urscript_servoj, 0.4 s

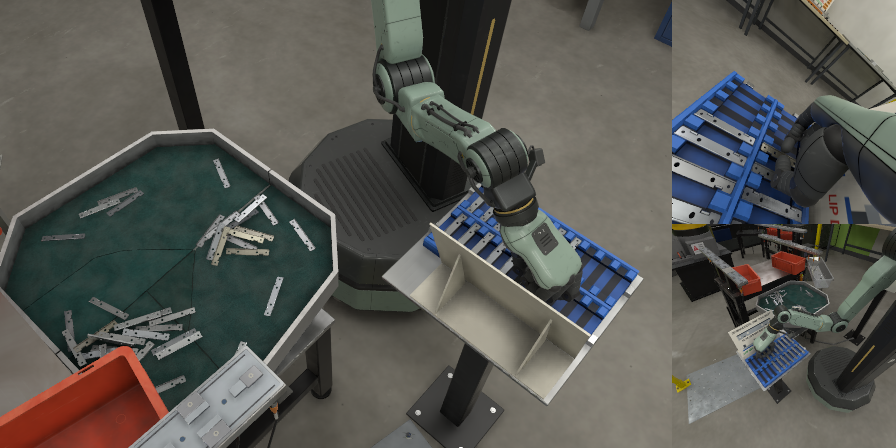R joints -82 19 99 13 -81 -20, 94 606 91, 0 4 -100, -25 97 4, 0, tips 23 41 129, 25 67 131, 8 54 76, -14 52 67. Torso joints 452. Base. Camera 620 923 1010, -26 -52 -81, -89 45 -1
servoj([-1.4398, 0.3324, 1.7320, 0.2329, -1.4214, -0.3425])
rq_move(255)
set_thumb([0.023, 0.041, 0.129])
set_index([0.025, 0.067, 0.131])
set_middle([0.008, 0.054, 0.076])
set_ring([-0.014, 0.052, 0.067])
set_torso([0.452])
set_base([0.000, 0.000, 0.0000])

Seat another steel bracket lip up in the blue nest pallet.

servoj([-1.4399, 0.3282, 1.7232, 0.2331, -1.4072, -0.3458])
set_thumb([0.023, 0.041, 0.128])
set_index([0.025, 0.067, 0.130])
set_middle([0.008, 0.053, 0.076])
set_ring([-0.014, 0.051, 0.068])
set_base([0.000, 0.000, 0.0001])
